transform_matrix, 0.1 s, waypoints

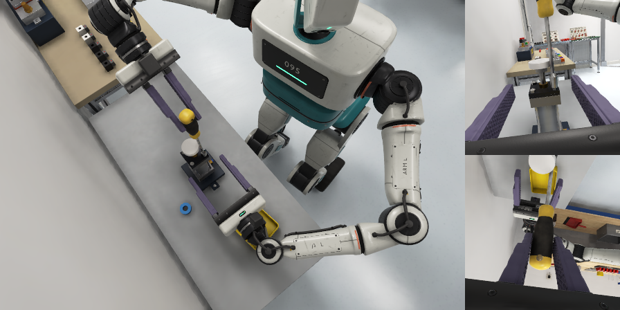R 443 -71 345, 11 76 -64, -99 14 -1, 33. L 475 -17 171, -20 -98 0, -98 20 1, 90. Base. Camera 592 265 961, -23 -31 -92, -66 75 -9
right matrix: -0.086 -0.990 0.113 0.443 -0.630 0.141 0.764 -0.071 -0.772 -0.006 -0.636 0.345; gripper: 0.033
left matrix: 0.008 -0.979 -0.204 0.475 -0.006 0.204 -0.979 -0.017 1.000 0.009 -0.004 0.171; gripper: 0.090
base: 0.000 0.000 0.000

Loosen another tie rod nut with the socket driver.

right matrix: -0.196 -0.948 0.250 0.455 -0.617 0.318 0.720 -0.057 -0.762 -0.013 -0.647 0.352; gripper: 0.000
left matrix: 0.008 -0.980 -0.199 0.475 0.000 0.199 -0.980 -0.017 1.000 0.008 0.002 0.171
